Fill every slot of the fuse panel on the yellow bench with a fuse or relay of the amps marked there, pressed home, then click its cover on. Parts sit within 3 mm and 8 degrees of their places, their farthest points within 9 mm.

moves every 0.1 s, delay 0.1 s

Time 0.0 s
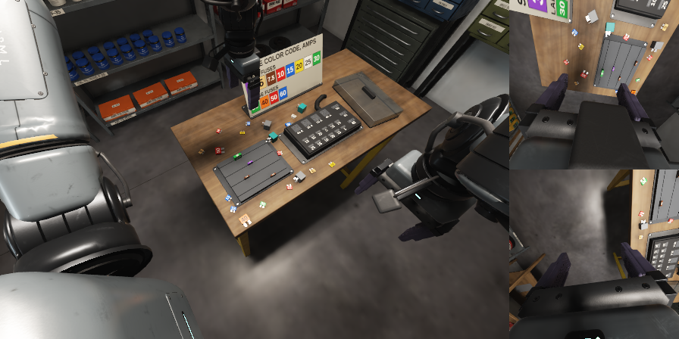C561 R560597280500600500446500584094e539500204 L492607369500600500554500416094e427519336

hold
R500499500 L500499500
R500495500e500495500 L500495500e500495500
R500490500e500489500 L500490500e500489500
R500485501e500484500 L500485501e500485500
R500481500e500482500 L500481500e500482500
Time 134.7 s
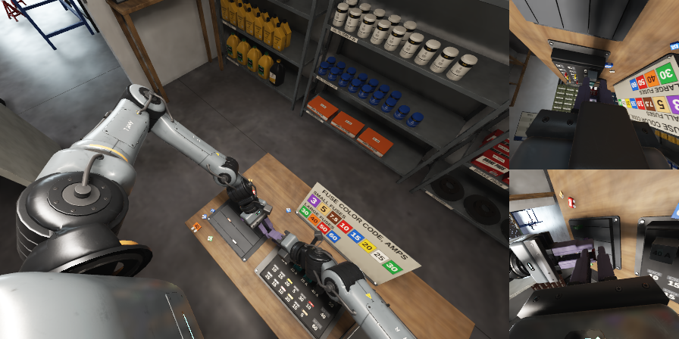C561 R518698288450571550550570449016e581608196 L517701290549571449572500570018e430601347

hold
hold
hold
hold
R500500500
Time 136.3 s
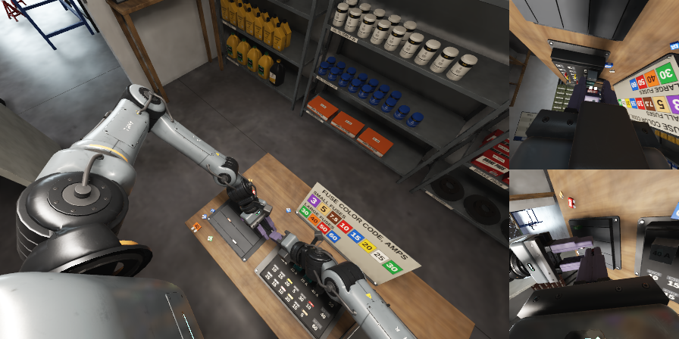C561 R518698288450571550550570449003e581608196 L517701290549571449572500570031e430601347

R507501489494506501500 L486497512499498502500
R508503484486514502500 L480498514495490508500
R505505482476523503500 L478501510490478519500
R502506480471530503500 L477504504487470525500
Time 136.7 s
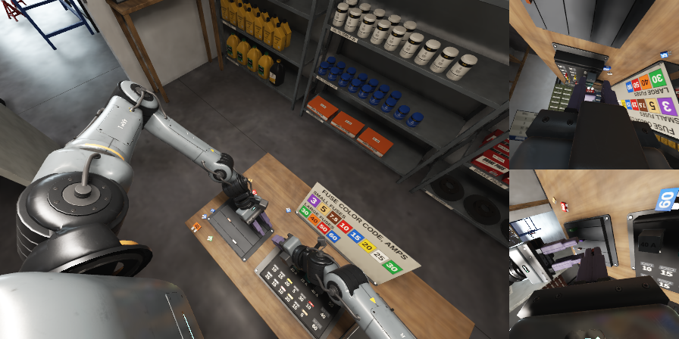C561 R521699283456578546539562432003e582608194 L510700295548573451562511577031e423597347

R501506479471534502500e495500513 L477505501487467526500
R501507479472536500500 L476507498488465526500e493495500
R501506480474537497500 L477507498489464525500
R500506480476538495500 L477507498489464524500
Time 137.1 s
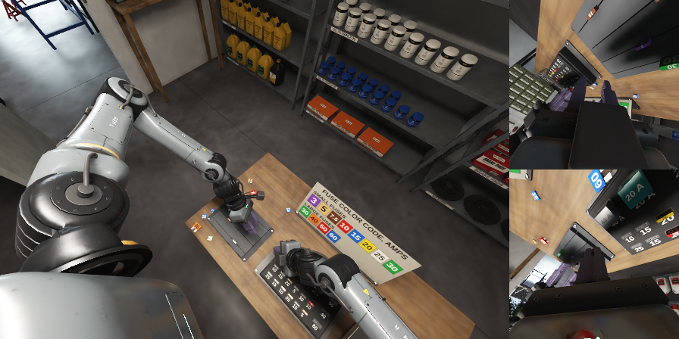C561 R522701274474593527492526404003e579609200 L500702295541582459507542591031e420595346

R500507479478539493500 L476507497490463523500
R500509481481538491500 L477506498491462522500
R500511484485534490500e478503528 L477506498492462521500
R500514489490525492500e483498524 L478507498493461520500
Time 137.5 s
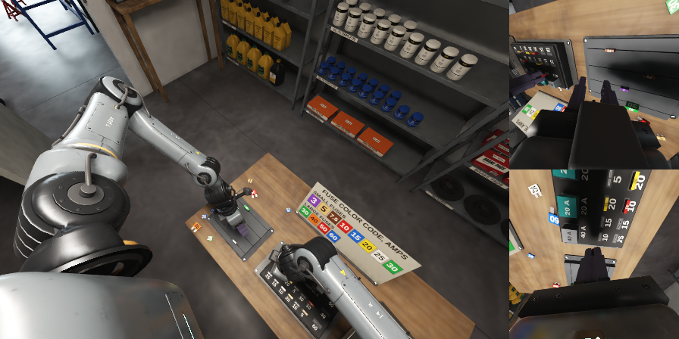C561 R522705265494600506441502420003e570612210 L489705294532589467443546569031e417595345

R501517495495512496500e489502512 L478507497494460519500
R500515498e494505503 L477506497496459518500
R500507500 L476506497496459517500
R500502500 L477506498497458516500
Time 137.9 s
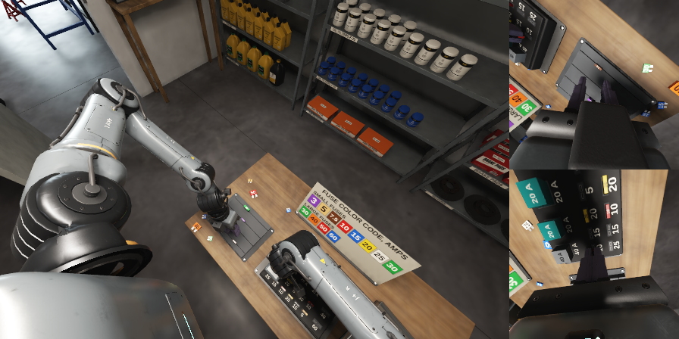C561 R522711263500600500428500430003e567614213 L479708293523595477405527517031e415595344

L477506498498458515500
L477506497499458514500
L477506498500457513500
L477506498502456511500
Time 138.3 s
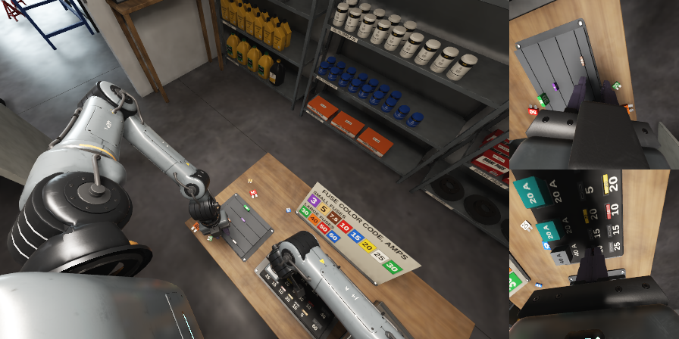C561 R522711263500600500428500430003e567614213 L469711292513598486411505454031e413597343

L477506498503456510500e502505499
L478507497503458509500
L481507498504461508500
L484509498503469506500
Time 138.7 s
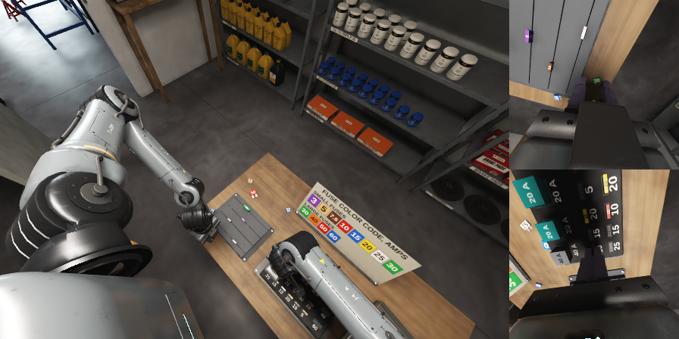C561 R522711263500600500428500430003e567614213 L459714291504600497457499410031e414600342

L491511500502482503500
L495510500501492501500
hold
hold
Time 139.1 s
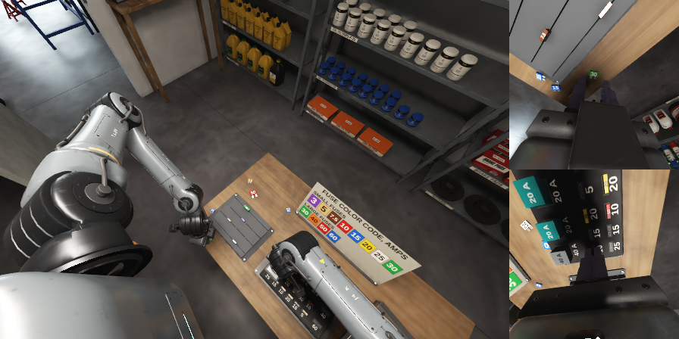C561 R522711263500600500428500430003e567614213 L455718291500600500481500402031e414603341

hold
hold
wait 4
R500501500 L499504501
R500503500 L497509502
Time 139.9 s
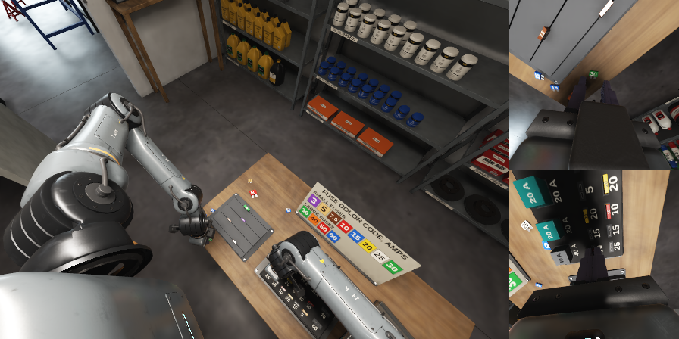C561 R522711263500600500428500430003e567614213 L455718291500600500481500402031e414603341

R500505500 L496513502
R500506500 L496515502
R501507499 L498512501
R502510498 L499508500
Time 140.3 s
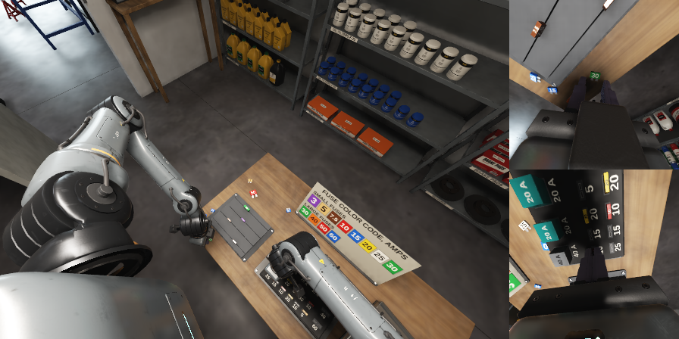C561 R522713263500600500428500430003e567614213 L454724291500600500481500402031e414605340

R502512497 L499507500
R503514496 L500506500
R502515497
hold
